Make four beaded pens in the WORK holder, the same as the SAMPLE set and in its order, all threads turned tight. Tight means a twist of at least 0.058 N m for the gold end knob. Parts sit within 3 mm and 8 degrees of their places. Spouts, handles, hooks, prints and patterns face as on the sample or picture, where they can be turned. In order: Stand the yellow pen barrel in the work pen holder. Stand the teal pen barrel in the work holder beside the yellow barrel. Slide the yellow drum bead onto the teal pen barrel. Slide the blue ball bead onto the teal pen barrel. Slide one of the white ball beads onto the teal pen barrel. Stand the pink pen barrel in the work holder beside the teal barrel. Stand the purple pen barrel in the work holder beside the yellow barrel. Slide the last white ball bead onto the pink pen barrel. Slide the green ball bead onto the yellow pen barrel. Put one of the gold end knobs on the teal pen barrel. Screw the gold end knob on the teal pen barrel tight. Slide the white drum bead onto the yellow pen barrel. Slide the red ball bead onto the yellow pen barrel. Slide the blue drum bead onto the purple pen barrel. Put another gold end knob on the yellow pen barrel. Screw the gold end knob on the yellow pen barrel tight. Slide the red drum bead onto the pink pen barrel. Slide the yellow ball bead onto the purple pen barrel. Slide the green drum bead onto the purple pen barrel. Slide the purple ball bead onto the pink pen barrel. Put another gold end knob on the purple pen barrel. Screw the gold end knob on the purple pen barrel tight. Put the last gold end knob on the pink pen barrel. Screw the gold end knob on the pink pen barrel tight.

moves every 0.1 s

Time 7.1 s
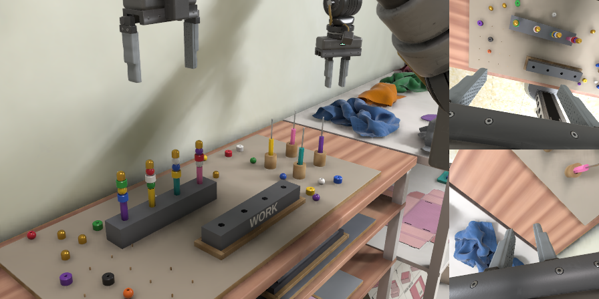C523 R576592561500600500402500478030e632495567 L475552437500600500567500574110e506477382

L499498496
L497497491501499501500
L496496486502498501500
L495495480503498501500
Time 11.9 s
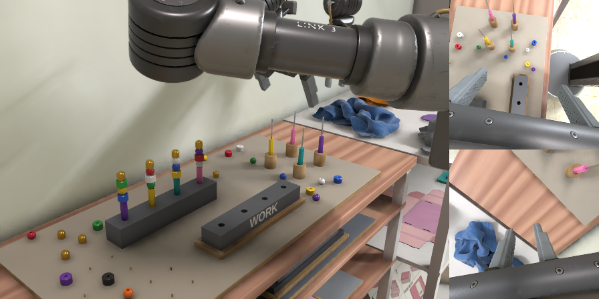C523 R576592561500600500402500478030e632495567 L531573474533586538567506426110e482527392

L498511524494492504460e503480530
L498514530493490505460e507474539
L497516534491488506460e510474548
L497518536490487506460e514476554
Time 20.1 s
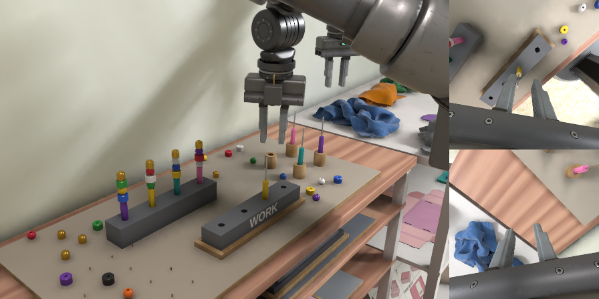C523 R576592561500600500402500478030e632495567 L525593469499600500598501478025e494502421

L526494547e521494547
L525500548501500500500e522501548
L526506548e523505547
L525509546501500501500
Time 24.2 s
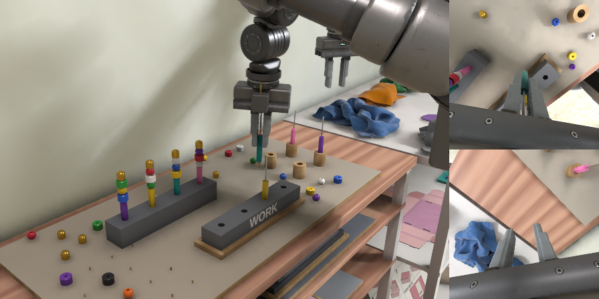C523 R576592561500600500402500478030e632495567 L517602478499600502598502478011e494507427

L481495452e487497451
L485496452e490498452
L489498455499499500500
L493500460
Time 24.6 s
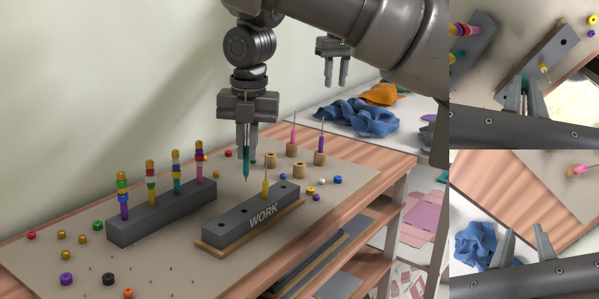C523 R576592561500600500402500478030e632495567 L510600458499600501598501478011e489506406

L497502470
L499504480
L500503490499500500500
hold
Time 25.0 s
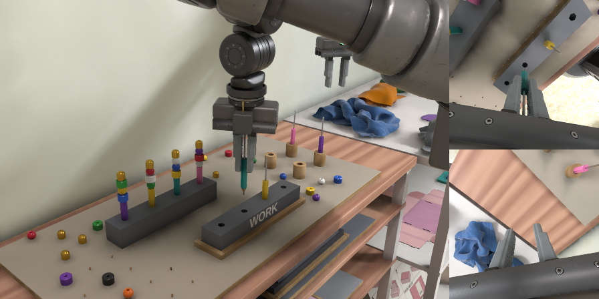C523 R576592561500600500402500478030e632495567 L508601449499600501598501479011e487508397

hold
hold
L500509500499500499500
L501518500
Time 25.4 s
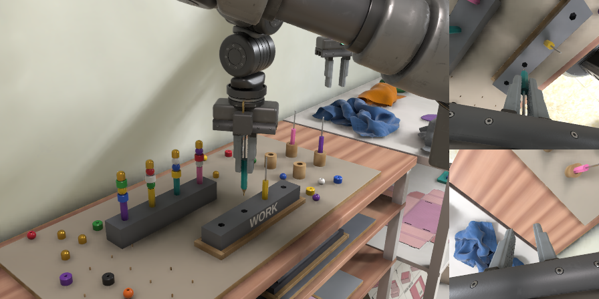C523 R576592561500600500402500478030e632495567 L509602449500600500598500479011e487509397

L501520500
L500517500
L500516500
L501516500e499507507
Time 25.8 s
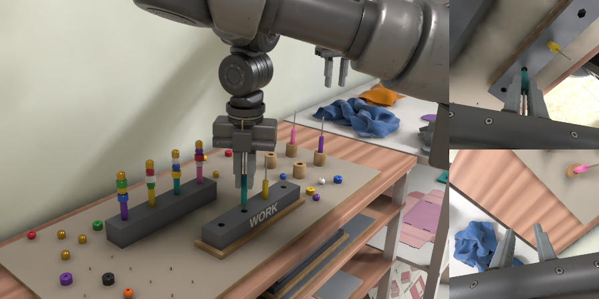C523 R576592561500600500402500478030e632495567 L509611449500600499598499479011e485515400

L500513500e499506505
L500509500
L500508500
L500509500
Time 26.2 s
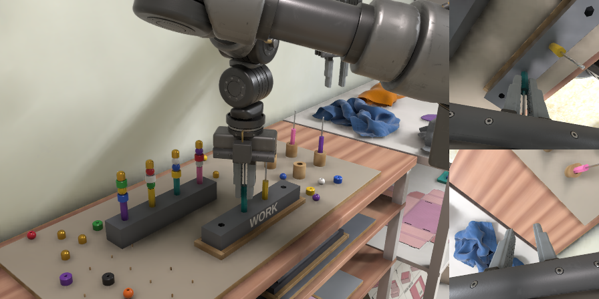C523 R576592561500600500402500478030e632495567 L509615449500600499598500479011e485517401

L500508500
L500507500
L500505500
L500503500500500500510
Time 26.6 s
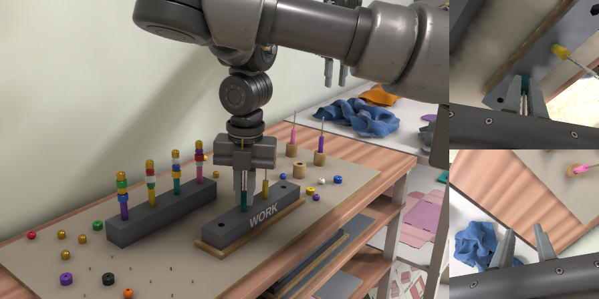C523 R576592561500600500402500478030e632495567 L509618449500600499598500479011e484520402

hold
hold
hold
L501499500
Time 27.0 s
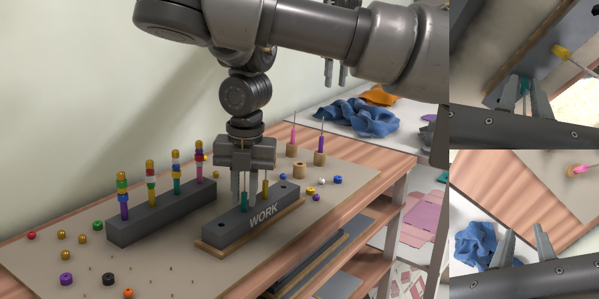C523 R576592561500600500402500478030e632495567 L509619449500600499598500479021e484520402

L501491500
L500480500
L500468500500499500500
L501460500500498500512
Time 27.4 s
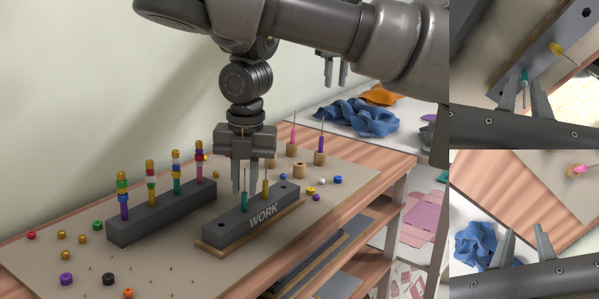C523 R576592561500600500402500478030e632495567 L509611449500600499598500479021e485515400

L507457501499497500500e510467494
L516458503500496500500e513466500
L529470508500496500500
L540487513500496500500
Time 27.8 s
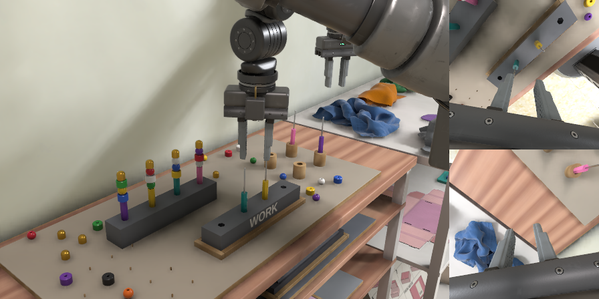C523 R576592561500600500402500478030e632495567 L515594450500600500599500484033e490502400

L543503519499495500500
L541513524500495499500
L538520528500496499500
L533523530500496499500e512512555
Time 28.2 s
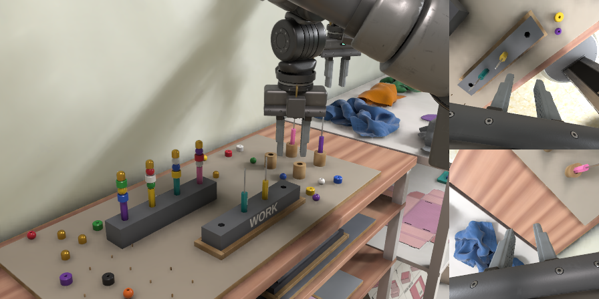C523 R576592561500600500402500478030e632495567 L533599459500600499600500491033e494502421

L528526532500496500500
L524528534501496500500
L520530535501495500500
L515532535501495500500
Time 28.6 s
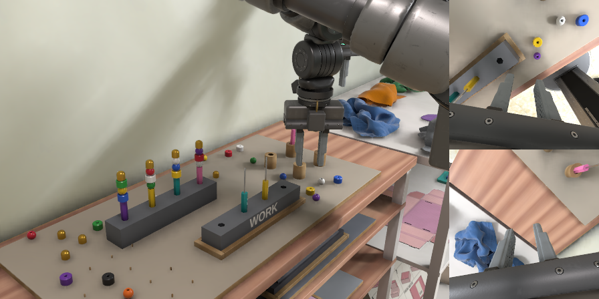C523 R576592561500600500402500478030e632495567 L545611473500600499600500498033e501511443

L510531530501496500500
L506529524501497500500e510523523
L503525515501498500500
L501518508500498500500
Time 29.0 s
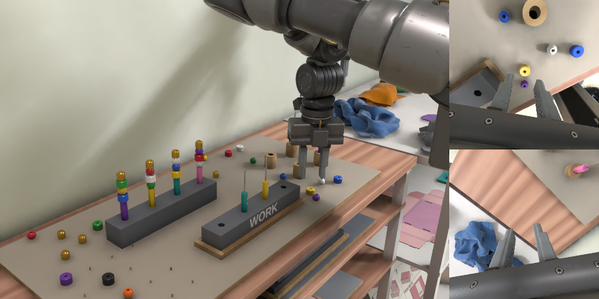C523 R576592561500600500402500478030e632495567 L548623484500600499600500503033e506522454

L500509503500499500500
L499503500
hold
hold
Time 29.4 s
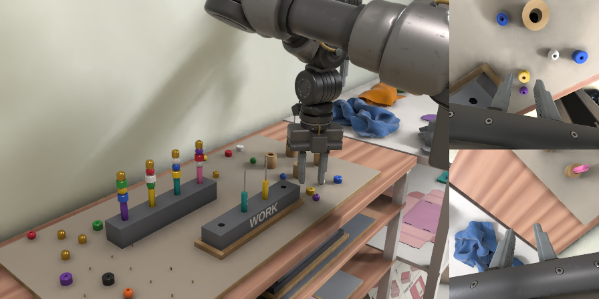C523 R576592561500600500402500478030e632495567 L548626484500600499600500504033e506524454

L500505500
L500510500501500500500
L500514499
L500514499
